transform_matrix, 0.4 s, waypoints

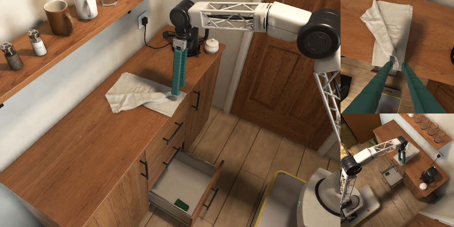R 987 12 816, 0 0 -100, 15 -99 0, 46. Camera 513 942 1822, 31 -57 -76, -86 -51 3
matrix: 0.989 0.148 0.003 0.987 0.148 -0.989 0.001 0.012 0.003 0.000 -1.000 0.816; gripper: 0.046

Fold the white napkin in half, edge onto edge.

matrix: 0.988 0.134 0.082 1.029 0.133 -0.991 0.012 0.075 0.083 0.000 -0.997 0.872; gripper: 0.104
